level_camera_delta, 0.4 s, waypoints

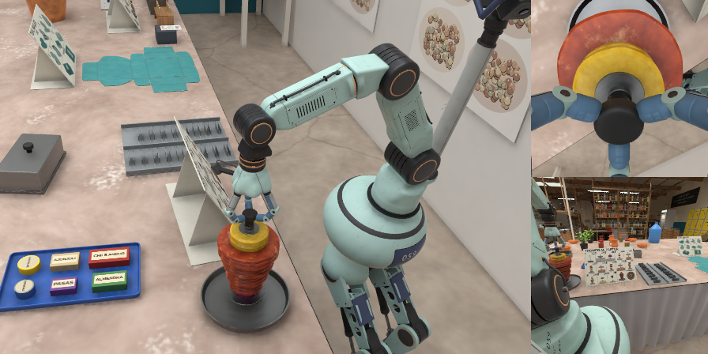R 10 779 963, 1 100 0, 79 -1 61, 31, tips 0 -24 132, 20 11 131, -20 11 132. Base. Camera 1060, 3 56 82, 100 -6 0

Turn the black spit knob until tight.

R500500500500487500505t500496500i503502500m497502500 B500500500
